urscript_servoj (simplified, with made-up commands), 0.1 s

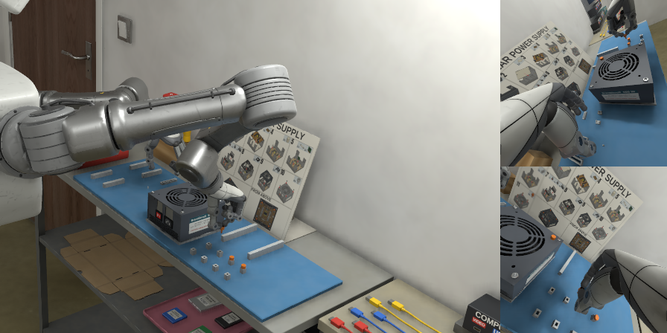R joints 98 56 -113 118 -135 55 -75, 563 -178 98, 0 0 -100, 100 -2 0, 0, tips 18 41 122, 19 62 124, 7 48 71, -11 46 63. L joints 41 49 -43 112 60 -65 8, 635 164 107, 0 0 -100, -63 78 0, 62, tips 12 -12 134, 25 -90 135, 6 -90 135, -11 -90 131. Torso joints 782. Base. Camera -435 -1270 922, 64 65 -41, 74 -67 9
right: servoj([1.7048, 0.9707, -1.9801, 2.0543, -2.3613, 0.9602, -1.3033])
right: rq_move(255)
right: set_thumb([0.018, 0.041, 0.122])
right: set_index([0.019, 0.062, 0.124])
right: set_middle([0.007, 0.048, 0.071])
right: set_ring([-0.011, 0.046, 0.063])
left: servoj([0.7236, 0.8598, -0.7507, 1.9629, 1.0548, -1.1367, 0.1409])
left: rq_move(103)
left: set_thumb([0.012, -0.012, 0.134])
left: set_index([0.025, -0.090, 0.135])
left: set_middle([0.006, -0.090, 0.135])
left: set_ring([-0.011, -0.090, 0.131])
set_torso([0.782])
set_base([0.000, 0.000, 0.0000])

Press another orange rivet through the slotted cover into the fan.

right: servoj([1.7697, 0.9793, -1.9652, 2.0577, -2.2684, 0.9700, -1.3435])
right: rq_move(254)
right: set_thumb([0.018, 0.048, 0.119])
right: set_index([0.020, 0.054, 0.121])
right: set_middle([0.007, 0.048, 0.068])
right: set_ring([-0.011, 0.047, 0.061])
left: servoj([0.7240, 0.8595, -0.7507, 1.9615, 1.0552, -1.1363, 0.1398])
left: rq_move(104)
left: set_index([0.025, -0.089, 0.136])
set_base([0.000, 0.000, -0.0004])
